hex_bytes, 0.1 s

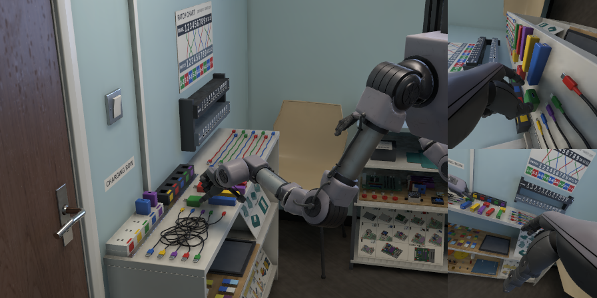R 442 632 1834, -37 92 -15, -83 -26 49, 96, tips 15 -12 123, 26 105 124, 5 106 125, -16 106 122, -40 102 103. L -88 742 1616, -70 68 22, -25 6 -97, 16, tips 21 -34 125, 25 -96 125, 5 -34 76, -11 -33 67, -26 -32 61. Base. Camera 785, -1 34 94, 100 3 0

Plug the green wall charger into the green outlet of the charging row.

8008008008008008000008008008008008008008008008008008008008008008008017FE855800800800D6C800800800800800800800800800800800800800800800800800800
